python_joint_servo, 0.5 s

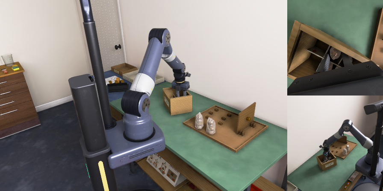R joints -34 52 79 -1 41 3, 503 302 84, 12 7 -99, 53 -85 0, 39. Torso joints 562. Base. Camera -238 -882 782, 33 84 -43, 91 -40 -9
arm.servo_j([-0.600, 0.912, 1.371, -0.011, 0.722, 0.045])
arm.gripper.move(0.039)
torso.move(0.562)
base.move(0.000, 0.000, 0.000)

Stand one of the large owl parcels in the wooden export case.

arm.servo_j([-0.600, 0.906, 1.370, -0.011, 0.729, 0.046])
